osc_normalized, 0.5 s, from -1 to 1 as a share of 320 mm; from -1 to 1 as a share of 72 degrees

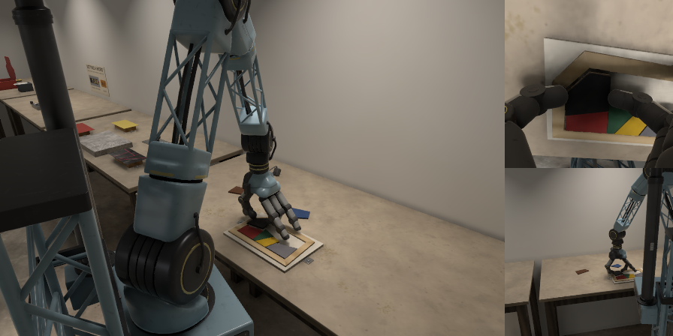R 429 313 26, 1 -2 -100, 34 -94 3, 47, tips 0 -37 159, 30 116 164, 0 33 160, -30 118 163. Base. Camera -39 -551 641, 42 82 -40, 88 -47 -3

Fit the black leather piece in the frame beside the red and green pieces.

[0.001, -0.001, -0.013, 0.000, 0.000, 0.000, 0.38, 0.000, -0.005, 0.004, 0.000, 0.000, 0.000, 0.000, 0.011, 0.003, 0.000, 0.000, 0.000, 0.000, 0.000, 0.000]
